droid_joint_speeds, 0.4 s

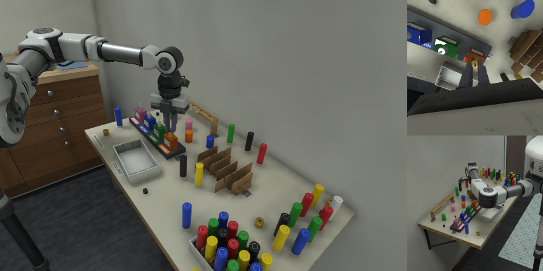R joints -80 96 88 120 84 89 91, 637 144 101, 0 0 -100, 76 -64 0, 12. Torso joints 649. Base. Camera 433 -481 521, 39 73 -56, 90 -43 7

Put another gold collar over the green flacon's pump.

[0.00, 0.01, -0.02, 0.00, -0.02, 0.01, 0.00, 0.89, 0.002, 0.000, 0.000, 0.000]
